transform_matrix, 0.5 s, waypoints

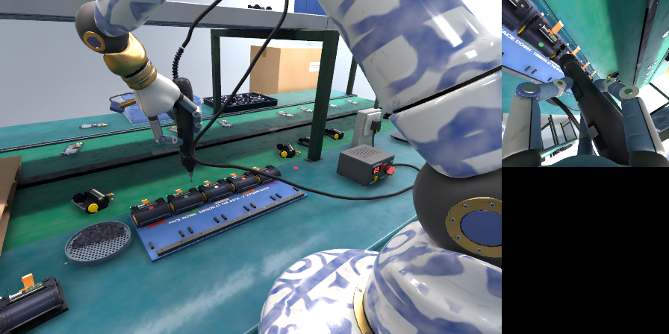R 594 26 196, 16 -56 -81, 33 -75 58, 34, tips 0 -29 144, 18 13 147, -20 12 147. Base. Camera 41 283 399, 69 -57 -44, -63 -78 3
matrix: 0.929 0.335 0.157 0.594 0.363 -0.745 -0.560 0.026 -0.071 0.577 -0.814 0.196; gripper: 0.034; thumb: 0.000 -0.029 0.144; index: 0.018 0.013 0.147; middle: -0.020 0.012 0.147
base: 0.000 0.000 0.000

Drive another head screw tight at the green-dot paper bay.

matrix: 0.951 0.290 0.109 0.496 0.297 -0.754 -0.585 0.007 -0.088 0.589 -0.803 0.197; gripper: 0.020; thumb: 0.000 -0.022 0.142; index: 0.000 0.000 0.137; middle: -0.001 0.001 0.138
